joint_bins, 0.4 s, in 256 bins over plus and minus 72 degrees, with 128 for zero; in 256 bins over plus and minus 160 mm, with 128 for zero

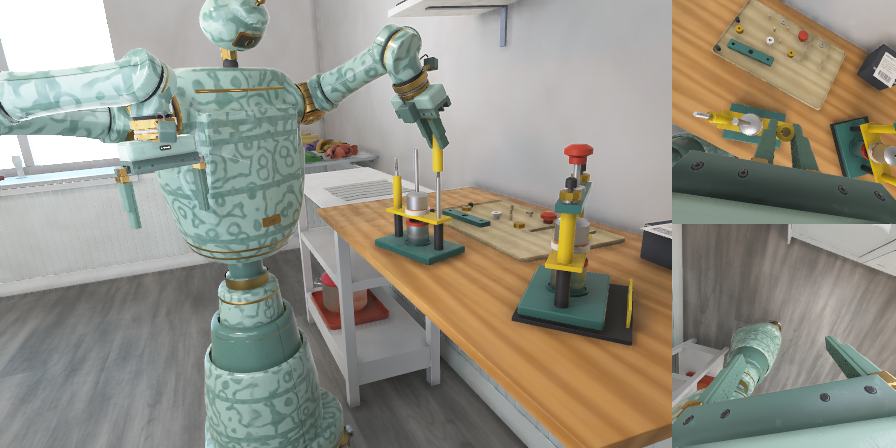R joints 135 81 -119 134 -116 113 -165, 326 -335 1080, 1 0 -100, 0 -100 0, 110. L joints 120 15 -109 81 141 -130 3, 537 162 1139, 13 49 -86, 97 -23 1, 19. Torso joints 353. Base. Camera 1011 -641 1241, -67 68 -28, 73 68 -7

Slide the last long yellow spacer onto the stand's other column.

128 128 128 128 128 128 128 255 119 129 128 131 117 135 129 27 128 128 128 128
